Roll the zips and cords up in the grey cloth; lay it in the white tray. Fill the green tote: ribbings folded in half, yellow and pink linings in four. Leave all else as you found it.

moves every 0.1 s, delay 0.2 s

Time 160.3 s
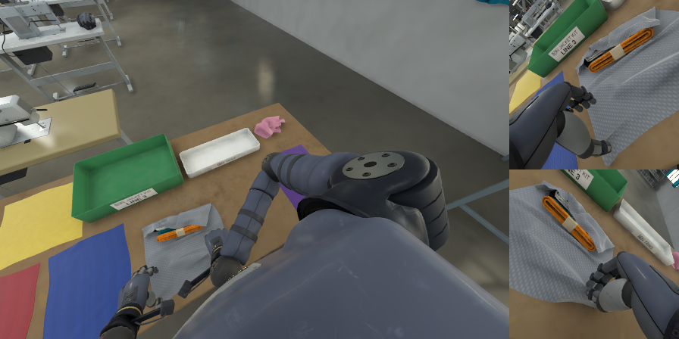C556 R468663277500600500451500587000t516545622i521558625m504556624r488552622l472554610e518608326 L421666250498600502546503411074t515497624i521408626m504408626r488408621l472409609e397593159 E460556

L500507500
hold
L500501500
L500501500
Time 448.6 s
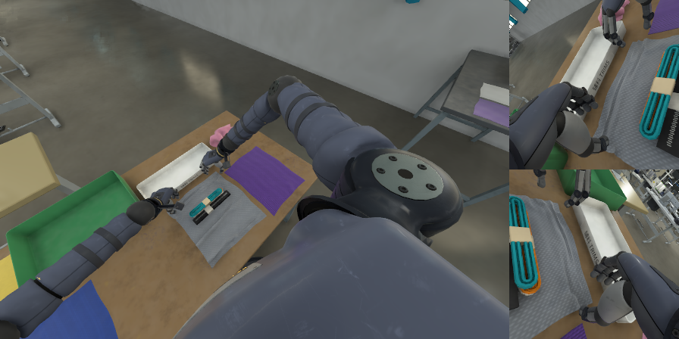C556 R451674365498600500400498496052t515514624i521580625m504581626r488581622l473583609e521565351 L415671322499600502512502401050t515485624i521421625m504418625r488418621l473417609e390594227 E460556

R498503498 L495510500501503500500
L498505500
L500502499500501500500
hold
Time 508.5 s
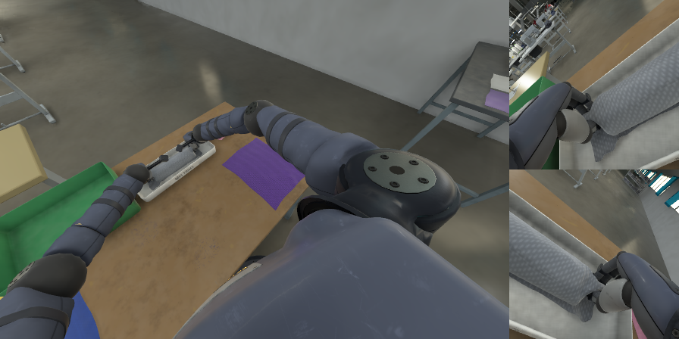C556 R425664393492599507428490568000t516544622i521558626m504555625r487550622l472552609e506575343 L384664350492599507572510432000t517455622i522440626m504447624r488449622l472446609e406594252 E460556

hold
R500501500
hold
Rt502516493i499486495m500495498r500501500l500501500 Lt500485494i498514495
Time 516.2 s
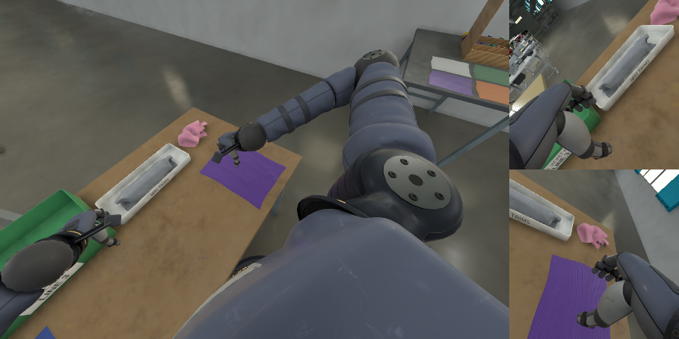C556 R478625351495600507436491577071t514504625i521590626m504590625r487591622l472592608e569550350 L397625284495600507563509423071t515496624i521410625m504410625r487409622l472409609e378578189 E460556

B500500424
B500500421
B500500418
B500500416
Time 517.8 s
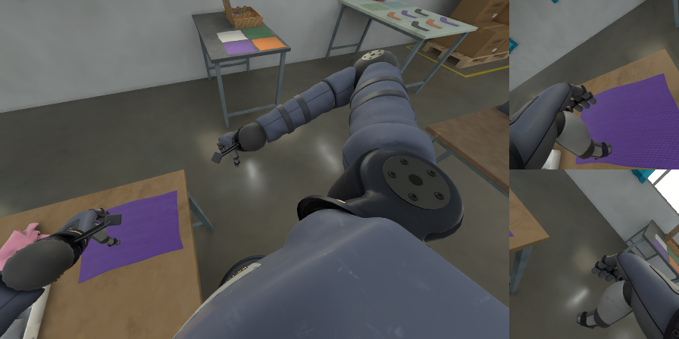C556 R478625351495600507437491577071t514504625i521590626m504590625r487591622l472592608e569550350 L397625284494600507563509423071t515496624i521410625m504410625r487409622l472409609e377578189 E460556

L500500499 B500500471
B500500479
B500500488
R499500499500499500500 L499500499 B501500496
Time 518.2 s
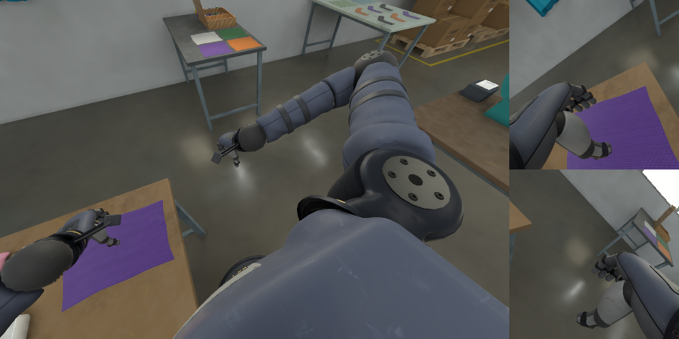C556 R478625350495600507437491577071t514504625i521590626m504590625r487591622l472592608e569550350 L397625284494600507563509423071t515496624i521410625m504410625r487409622l472409609e377578189 E460556

B508500500
R499500500500500500500 B520500501
B533500500
B543500500
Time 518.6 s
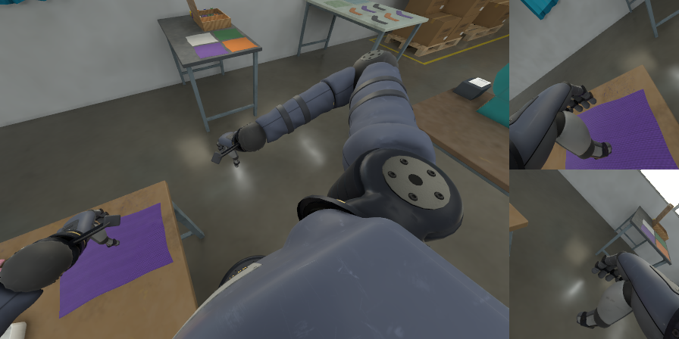C555 R477625351494600507436491577071t514504625i521590626m504590625r487591622l472592608e569550350 L396625284494600507563510423071t515496624i521410625m504410625r487409622l472409609e377578189 E460556

B552500500
B560500500
B564500500
B565500500
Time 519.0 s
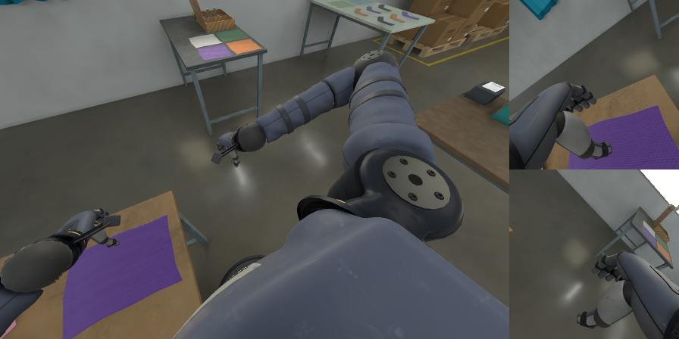C556 R477625350494600507436491577071t514504625i521590626m504590625r487591622l472592608e568550350 L396625283494600507563509423071t515496624i521410625m504410625r487409622l472409609e377578189 E460556

B565500500
B562500500
B556500500
B547500500
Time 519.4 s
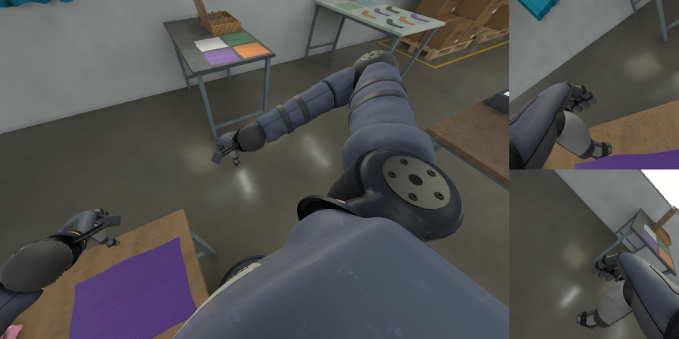C556 R478625350495600507436492577071t514504625i521590626m504590625r487591622l472592608e569550350 L397625283495600507563509423071t515496624i521410625m504410625r487409622l472409609e378578188 E460556

B537500500
B526500500
B513500500
B503500503
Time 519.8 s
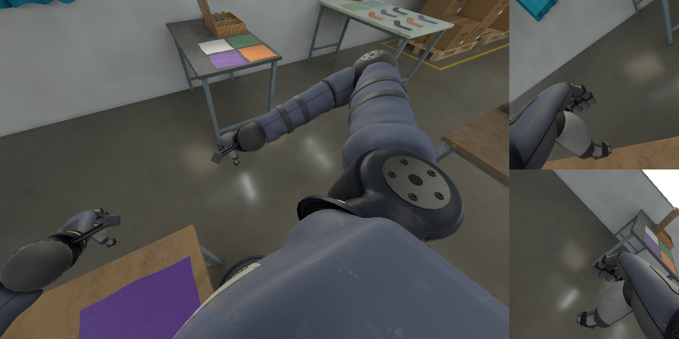C556 R478625350495600506436492577071t514504625i521590626m504590625r487591622l472592608e570550349 L397625283495600507563508423071t515496624i521410625m504410625r487409622l472409609e379577187 E460556

B499500509
B500500518
B500500528
R497501501 L498502500 B500500537
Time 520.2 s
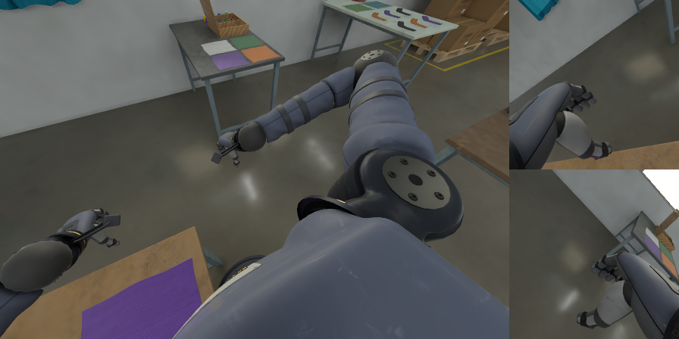C556 R477625351494600507436491577071t514504625i521590626m504590625r487591622l472592608e568550351 L396625284494600507563509423071t515496624i521410625m504410625r487409622l472409609e377578189 E460556

B500500545
B500500553
L500499498 B500500560
L499499499500499500500 B500500566
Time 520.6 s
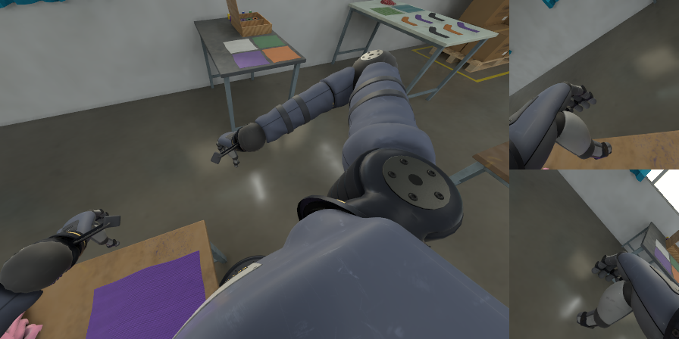C556 R477625350494600507436491577071t514504625i521590626m504590625r487591622l472592608e571550349 L396625283494600507563509423071t515496624i521410625m504410625r487409622l472409609e377578191 E460556

R499500500 L499500500 B500500570
B500500575
B500500579
B500500582
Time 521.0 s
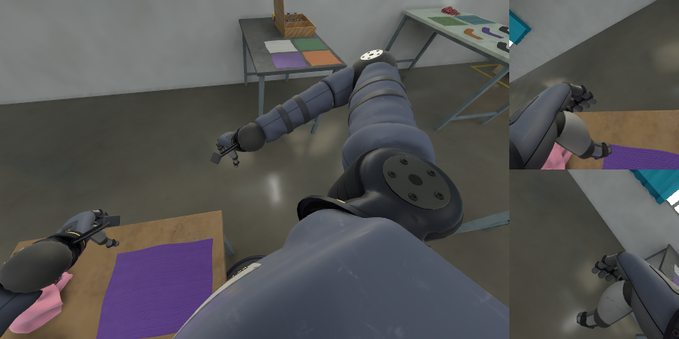C556 R477625350495600507436491577071t514504625i521590626m504590625r487591622l472592608e568550350 L396625283494600507564509424071t515496624i521410625m504410625r487409622l472409609e378578188 E460556

B500500583
L500500499 B500500583
R499500500 B500500582
B500500581
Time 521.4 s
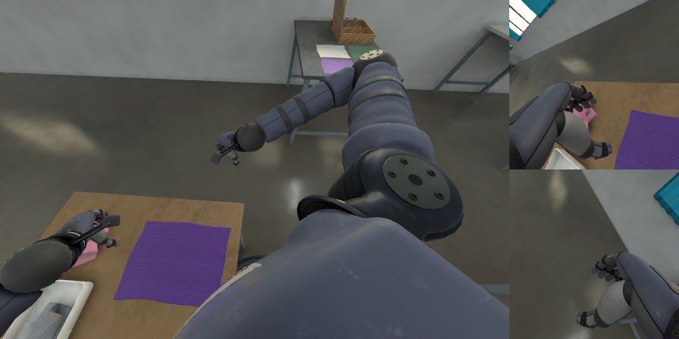C556 R477625350495600507436491577071t514504625i521590626m504590625r487591622l472592608e568550350 L396625283495600507564509424071t515496624i521410625m504410625r487409622l472409609e378578188 E460556

B500500579
B500500575
B500500570
R501500500 B500500564
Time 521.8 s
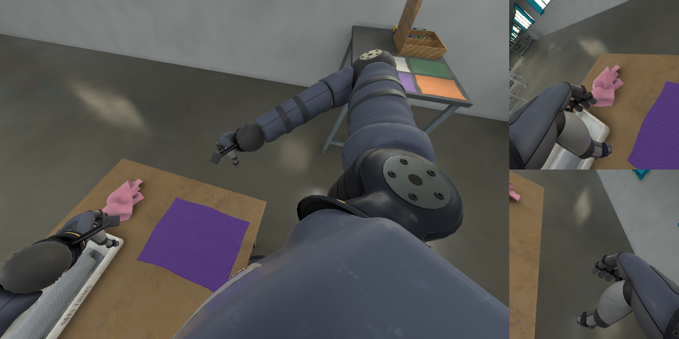C556 R477625350495600507436491577071t514504625i521590626m504590625r487591622l472592608e568550351 L396625283495600507564509424071t515496624i521410625m504410625r487409622l472409609e378578188 E460556

B500500558
L501499501 B500500551
R501500500 B500500543
B500500535
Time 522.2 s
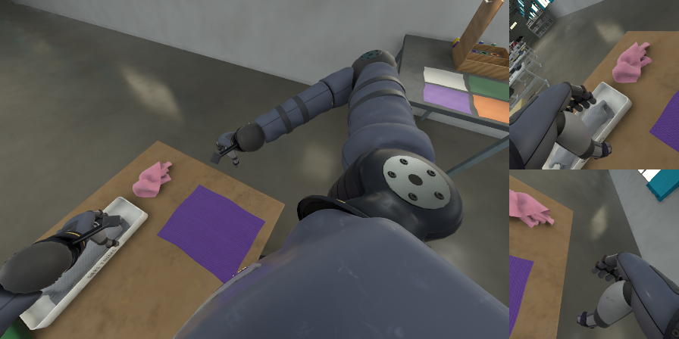C556 R477625350495600507436491577071t514504625i521590626m504590625r487591622l472592608e568550351 L396625283495600507564509424071t515496624i521410625m504410625r487409622l472409609e378578188 E460556

R502500500 B500500526
L501500501 B500500517
L501500501500501500500 B500500508
R501500501 L501500501
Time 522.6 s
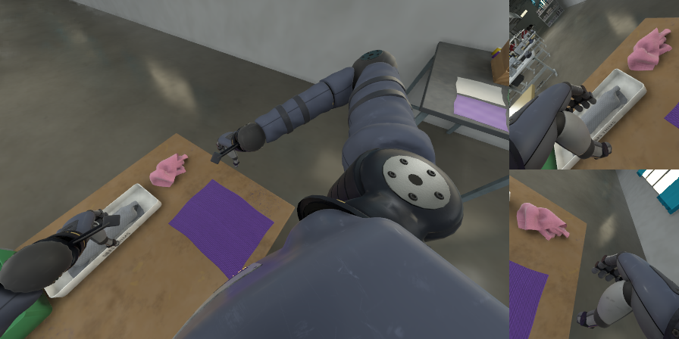C556 R477625350495600507436491577071t514504625i521590626m504590625r487591622l472592608e569550350 L396625283495600507564509424071t515496624i521410625m504410625r487409622l472409609e378578189 E460556

hold
hold
hold
E501500
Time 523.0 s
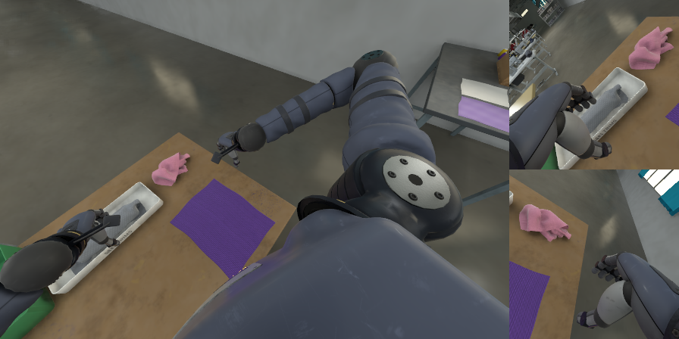C556 R477625350495600507436491577071t514504625i521590626m504590625r487591622l472592608e569550350 L397625283495600507563509423071t515496624i521410625m504410625r487409622l472409609e377578188 E460556

E514499
E542496
E576492
E604489
E618488
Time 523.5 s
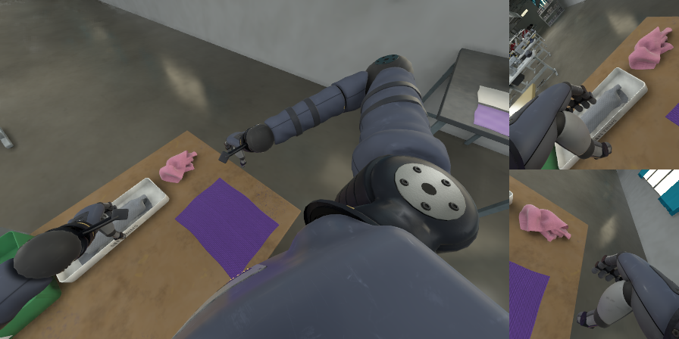C555 R494625352495600507448491585071t514504625i521590626m504590625r487591622l472592608e584550339 L405625297496600508552509415071t515496624i521410625m504410625r487409622l472409609e372578206 E468555

E612489
E588492
hold
hold
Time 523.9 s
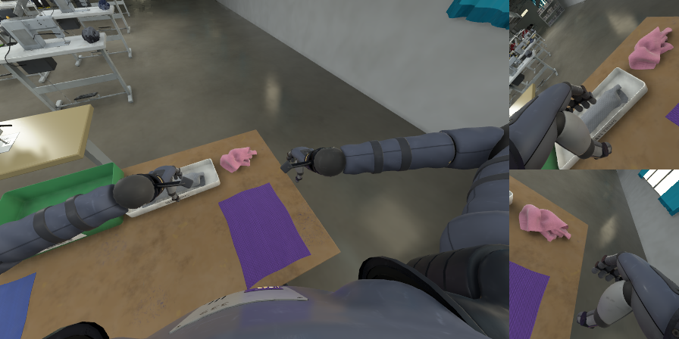C552 R549626342499600509492491599071t514504625i521590626m504590625r487591622l472592608e624551289 L444626333500600509508509401071t515496624i521410625m504410625r487409622l472409609e374579266 E495552

hold
hold
hold
hold
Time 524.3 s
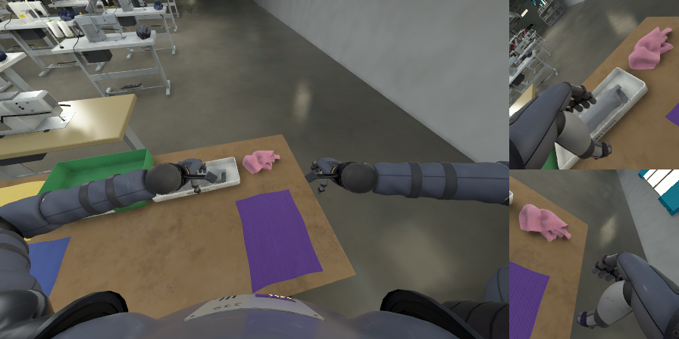C552 R558626337500600509500491600071t514504625i521590626m504590625r487591622l472592608e628551279 L453626337500600509500509400071t515496624i521410625m504410625r487409622l472409609e377579276 E500552

hold
R498501505500499500500 L504501504
R496502512501497500500 L509502510501501500500
R494504520501495500500 L515504516
R492505527501494500500 L519506521501501500500
R489506534502492500500 L524507527502502500500
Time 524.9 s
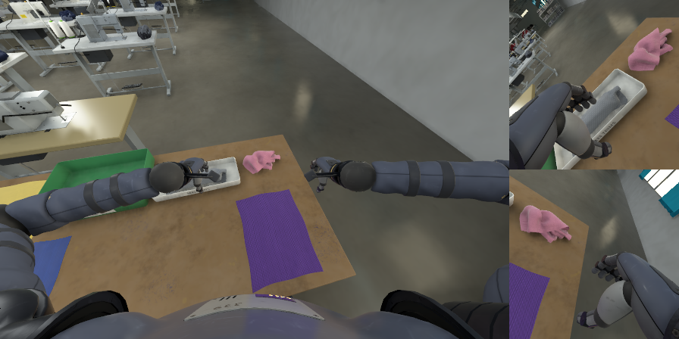C552 R557627341500600509497491600071t514504625i521590626m504590625r487591622l472592608e626552281 L455627340500600510499510400071t515496624i521410625m504410625r487409622l472409609e381581280 E500552

R487507539502490500500e484498522 L528508531502502500500
R487508541502490501500 L529508532502502500500
R487508542503490501500 L530508532503502500500e529508523
R486508541503490501500 L530508532503503500500e530505522
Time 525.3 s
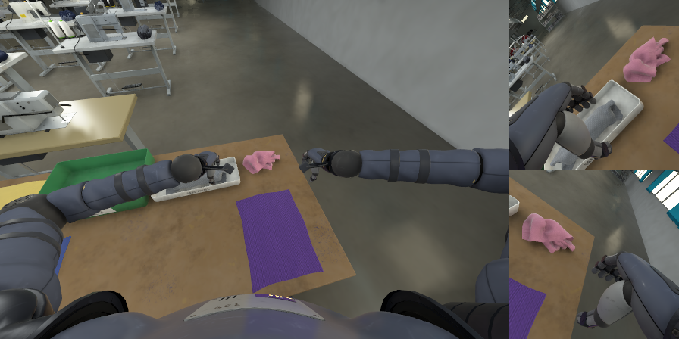C552 R552630356499599511485489598071t514504625i521590626m504590625r487591622l472592608e620551290 L466630352500599511496511401071t515496624i521410625m504410625r487409622l472409609e392586290 E500552

R487508540503490501500 L529507532503503500500
R488507537502490501500 L527507529
R489507534502491500500 L524507526502501499500
R491505529502493500500e478498517 L520506522502502499500
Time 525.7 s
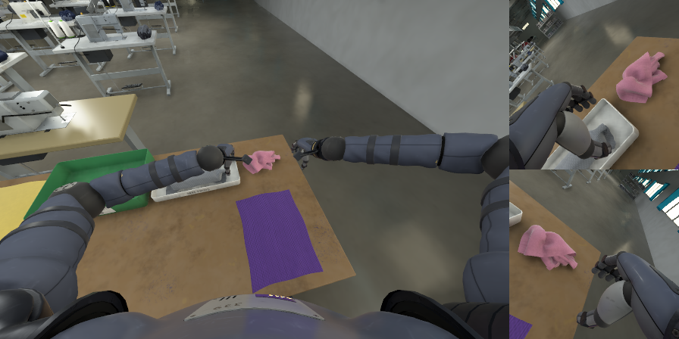C552 R546634373495599514470485594071t514504625i521590626m504590625r487591622l472592608e610552299 L479634366501599515493515401071t515496624i521410625m504410625r487409622l472409609e405589299 E500552

R492504523502495501500e480496515 L516504518
R494502517501496501500e484496511 L513502513502501500500
R496502512501497500500 L509502509
L505501505
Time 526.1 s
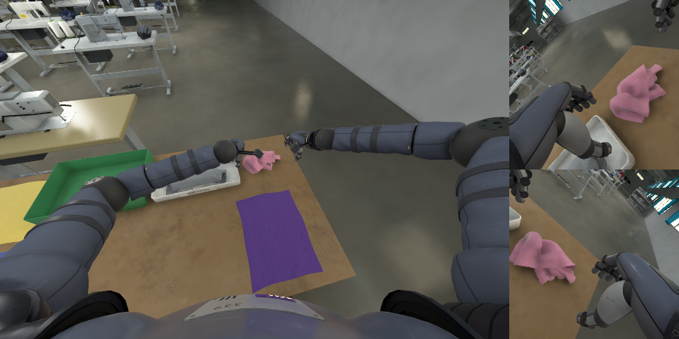C552 R542636385493599515461483590071t514504625i521590626m504590625r487591622l472592608e602550306 L488636375502599517490517402071t515496624i521410625m504410625r487409622l472409609e414590303 E500552

R500501501
hold
hold
hold
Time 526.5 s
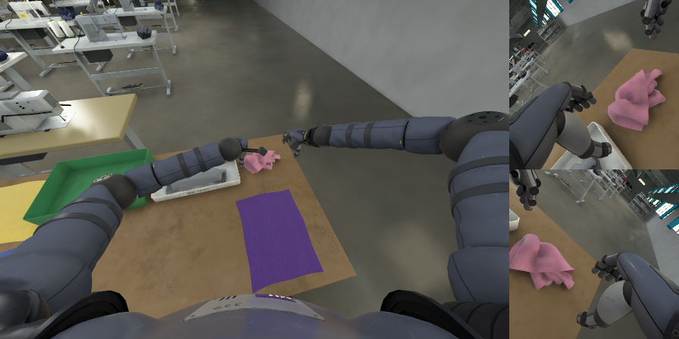C552 R542636387493598516459483590071t514504625i521590626m504590625r487591622l472592608e600551307 L489636377502598517490517402071t515496624i521410625m504410625r487409622l472409609e415590303 E500552

hold
R501499500 L501500500500498501500t500499500i500501500m500501500r500501500l500499500
R503498499500499500500r500499500 L503500500499495501500t500497500i500503500m500503500r500503500l500501500
R504497499t501504500i500498500m500498500 L504500501499492501500t500495500i500504500m501501500
R505497498500498500500t501501500m500499500l500499500 L504501502499490502500t500497500i500504500m500503500r500503500l500503501
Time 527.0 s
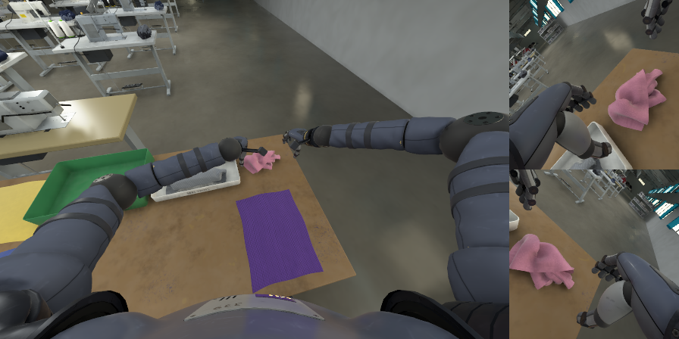C552 R542636387493598516459483590071t514504625i521590626m504590625r487591622l472592608e601550307 L489636376501599517492517402071t515496624i521410625m504410625r487410622l472409609e417590304 E500552

R505497498t501503500m500499500r500499500 L504502502498490502500t500496500i500503500m500502500r500503500
R505497499500498500500t500499500i499500500r500499500 L504503502498490502500t500490500i500506500m500504500r500505500l500504500e517498506
R505498499l500499501 L503503502499490502500t500499500i500501500m500501500r500504500
R505497499500498500500t500499500r500499500 L503504503499490502500t500493500i500505500m500503500r500504500l500504500
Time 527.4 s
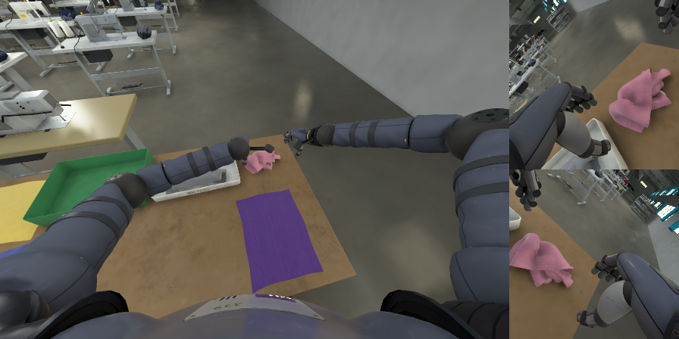C552 R544635387493598516457483589067t515506625i521589626m504589625r487590622l473591608e602548306 L491637377496599515506515401062t515491624i521415625m504413625r487414622l473412609e424591306 E500552

R505497498t500504500i500497500m500498500 L503505503498490502500t500501500i500502500m500503500r500503500
R504497498500498500500t500501500i501498500r500499500 L503505503498490501500t500496500i500503500m500501500r500504500l500504500
R505498498t500503500r500499500e503498498 L503505503498490501500t500489499i500506500m500503500
R505497499500498500500t500499500r500498500e504498497 L503506503498490501500t500497500i500504500m500505500r500504500l500504500
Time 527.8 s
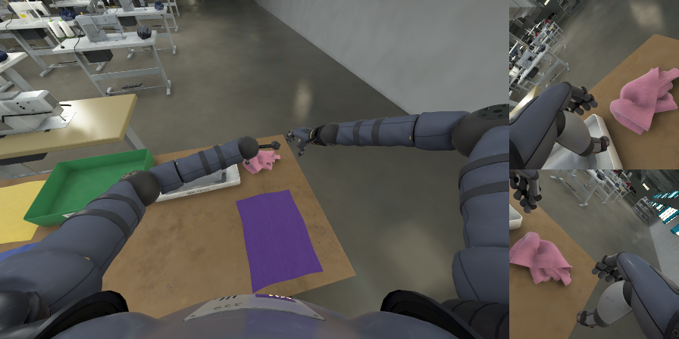C552 R546634386492598516455483588066t515507625i520588625m504588625r487589622l473590609e602546305 L492639378492599511520513403053t515486625i521419625m504416625r487418622l473416610e431592307 E500552

R505497498 L502507503498490501500
R505497498500498500500l500499500 L502507503498490500500t500501500i500503500m500505500r500504500l500504500
R504498498t500504500i500498500m500499500e501495499 L502508503498490500500m500505500r500503500
R504497499500498500500t500501500i500499500r500499500l500499500e501496499 L503509504498490500500t500497500i500504500m500505500r500505500l500504500
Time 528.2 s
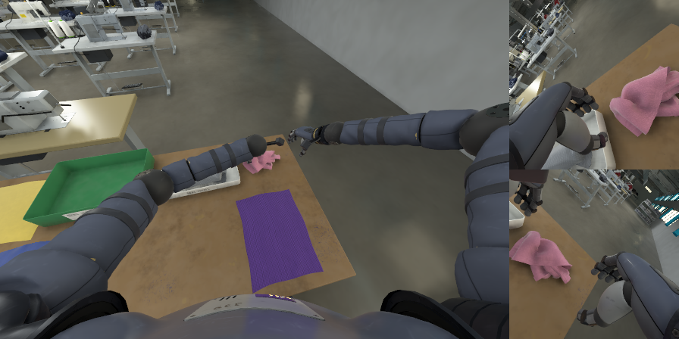C552 R548632385492598515452483586065t515507625i521587626m504587625r487587622l473589609e603544304 L493642380489599506536510407044t515482624i521424625m504421625r487423622l473421609e439592308 E500552

R505497498t500503500i500498500 L502510504498490500500m500505500
R505497498500498500500t500499500i499500500r500499500l500499500 L502510503498490499500t500495500i500502500m500501500r500504500l500504500
R504497498t500503500i500498500m500499500 L502511503499489499500t501487497i500507499m500503499
R503497499500498500500t500499500i499500500r500499500 L503513503498490499500t500499500i500500501m500501500r500503500l500503500e522493501
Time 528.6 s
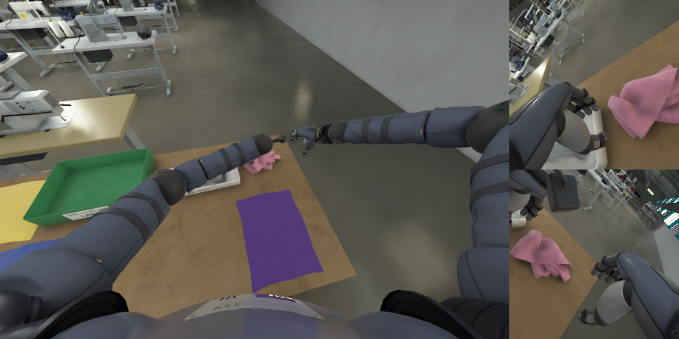C552 R550631385491598515451482585062t515509625i521585625m504586625r487586622l473588609e604541304 L494646381489599502548507413037t515479624i521428625m504427625r487427622l473425609e448592308 E500552

R503498498t500504500i500497500m500499500 L502518504498490499500t500494499i500503500m500503500e523490502
R504497499500499500500t500499500i500499500m500499500r500499500l500499500 L502521505499491499500t499503502l500502500e525491501
R505499498500499500500m500499500 L501521503499493499500t500499500m500501500e523495499
R503498499i500501500 L501514503500495499500t500494499i500505499m500502500e519496499
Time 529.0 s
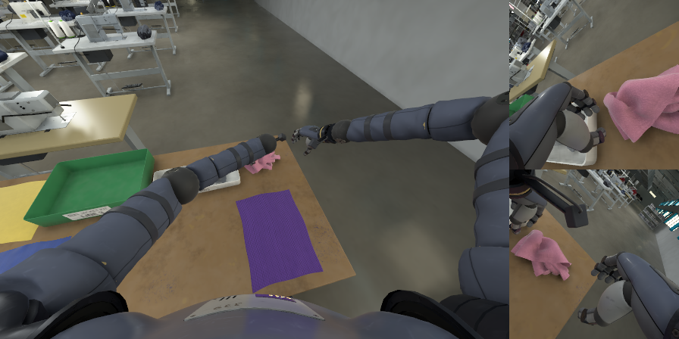C552 R552631384491598515449482584059t515511625i521584625m504585625r487586622l473587609e602537305 L495653382491600497561504421028t515473624i521430625m504429625r487431622l473428609e458589309 E500552

L500507501500497500500t500501500i500500501
L500502500i500499500
hold
Li500499500
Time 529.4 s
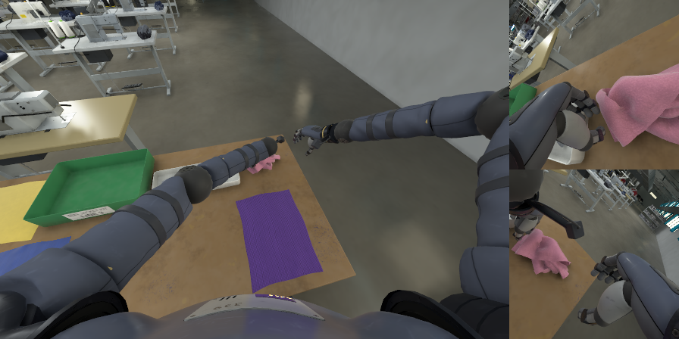C552 R553630384491598515448482583060t515510625i521584626m504585625r487585622l473586609e601536305 L495658383492600496566503425024t515471624i521433625m504431625r487431622l473429609e463588308 E500552

hold
L500502500t500501500
L500505500
L500506500
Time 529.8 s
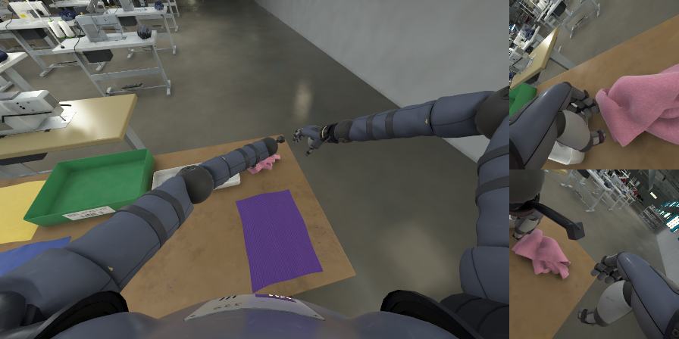C552 R553630384491598515448482583060t515509625i521584626m504585625r487585622l473586609e601536305 L495658383492600496566503425028t515474624i521431625m504431625r487431622l473429609e464588308 E500552

L500506500
L501505500
L500505500
L500506500
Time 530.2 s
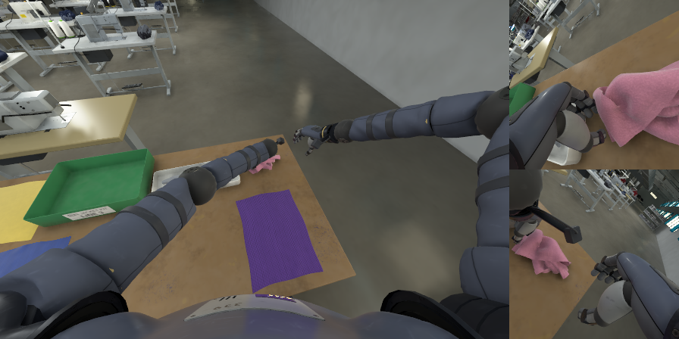C552 R553630384491598515448482583060t515509625i521584626m504585625r487585622l473586609e601536305 L495661383492600496566503425029t515475624i521431625m504431625r487431622l473429609e466589307 E500552

L500506500
L500505500
L500505500
L499506500
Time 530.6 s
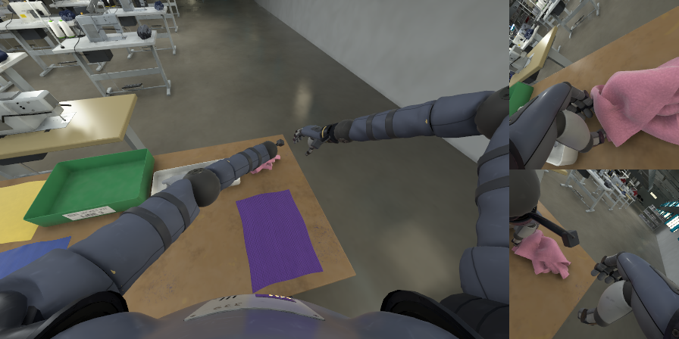C552 R553630384491598515448482583060t515509625i521584626m504585625r487585622l473586609e601536305 L495663383492600496566503425029t515475624i521431625m504431625r487431622l473429609e468589306 E500552

L500506500
L500506500
L501506500
L500505500
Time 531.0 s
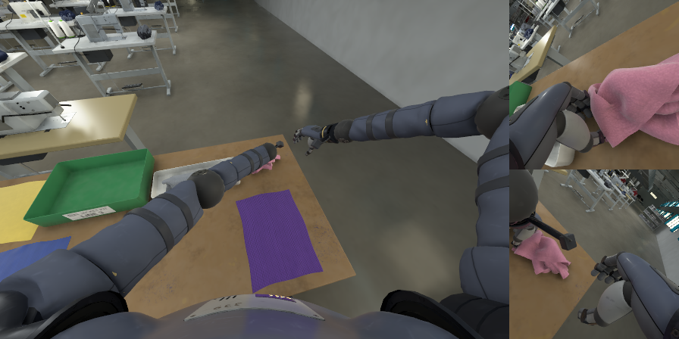C552 R553630384491598515448482583060t515509625i521584626m504585625r487585622l473586609e601536305 L495666384491600496566503425029t515475624i521431625m504431625r487431622l473429609e472589305 E500552

L500503500
hold
hold
hold
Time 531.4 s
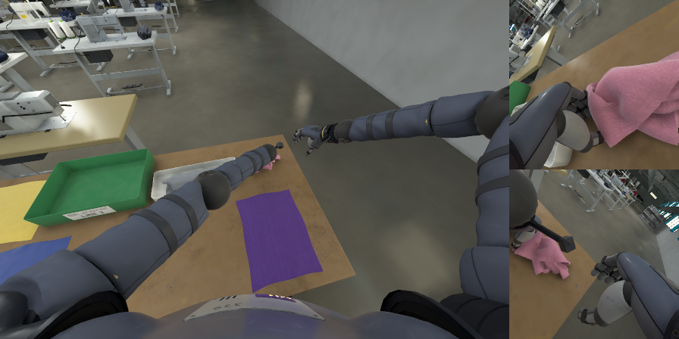C552 R553630384491598515448482583060t515509625i521584626m504585625r487585622l473586609e601536305 L495667384492600496566503425028t514475624i521432625m504431625r487431622l473429609e475588304 E500552

hold
Lt502500501
hold
L499502499t502499501i500502500m500502501r500502500l499502500
Lt502495499i500503499m500501500r500506500l499506500
L499502500t502488497i500507498m500503499r500507500l500507500
Lt502481494i500510497m500505498r500506500
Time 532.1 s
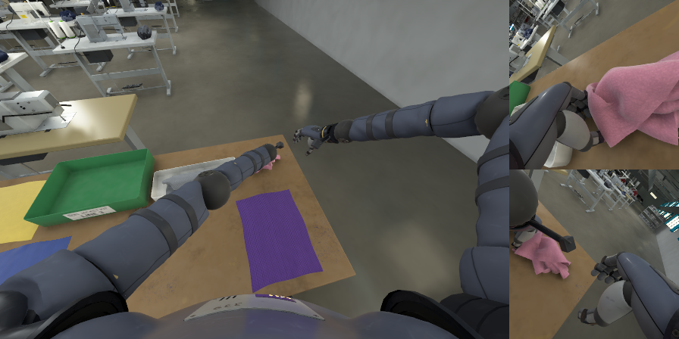C552 R553630384491598515448482583060t515509625i521584626m504585625r487585622l473586609e601536305 L495667384492600496566503425026t514474625i521433625m504432626r487433622l472431609e474588304 E500552

Lt502481494i500510498m500505498
L500501500t502484494i500509498m500505499
L500501499m500504499r500501500l500502500
L500501499t500495499m500503500r500502500
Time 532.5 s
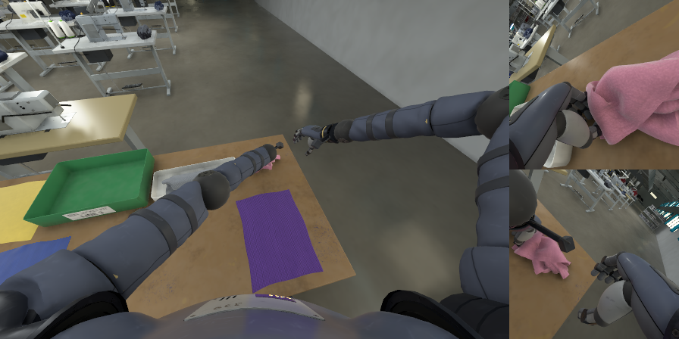C552 R553630384491598515448482583060t515509625i521584626m504585625r487585622l473586609e601536305 L495667384492600496566503425001t516456619i521443623m504437623r487438622l473436609e475588304 E500552

Lt500498500r500503500l500503500
L500502500t500501501i499502500r500503500l500503500
L499503500t500504502i500501501m500500501r500503500l500503500
Lt499506503i500499501m500499501
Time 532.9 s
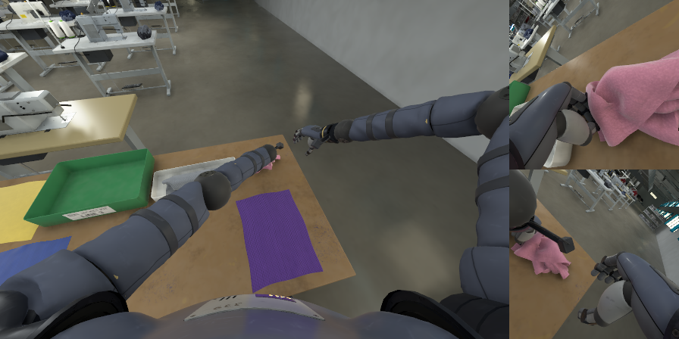C552 R553630384491598515448482583060t515509625i521584626m504585625r487585622l473586609e601536305 L495667384491600496566503425000t516453619i521444623m504440623r487441622l473439609e476588304 E500552

Lt499506502i500498501r500502500l500502500
Lt500505502
hold
Lt500502501
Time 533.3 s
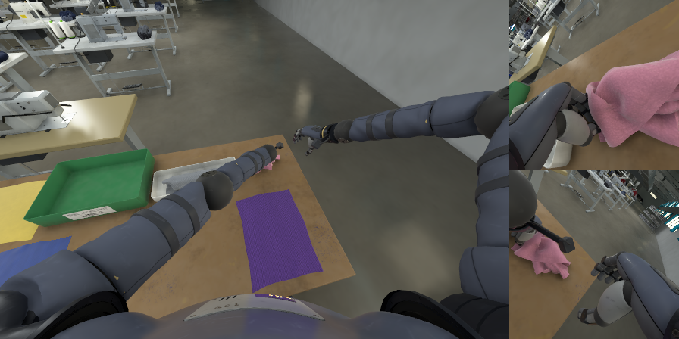C552 R553630384491598515448482583060t515509625i521584625m504585625r487585622l473586609e601536305 L495667384491600497566503425002t515459622i521445623m504440624r487444622l473442609e476588304 E500552

Lt500501501i500498501m500501500
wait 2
L499503499i500499501r500501500
Lt500503501i500498501l499501500
Lt500502501i500499501
L500501499t500499500i500500501m500501500
L499499499t501497499i500501500m500502500
Lt501491496i500505498m500503499r500501500l500501500
Lt501492497i500505498m500503499
